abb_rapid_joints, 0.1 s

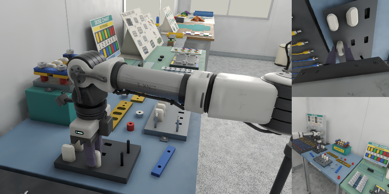R joints -65 98 91 80 82 90 -9, 779 255 44, 0 0 -100, -9 -100 0, 24. Torso joints 596. Base. Camera 596 683 429, 13 -89 -44, -99 -16 4
MoveAbsJ [-65.4,97.6,91.4,79.8,82.3,89.9,-9.4], vmax, fine, tool0;
g_MoveTo 24.4;
Set_torso [596.1];
Set_base [0.0,0.0,0.0];

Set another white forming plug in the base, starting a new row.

g_MoveTo 0.0;
Set_base [-0.2,-0.1,0.0];
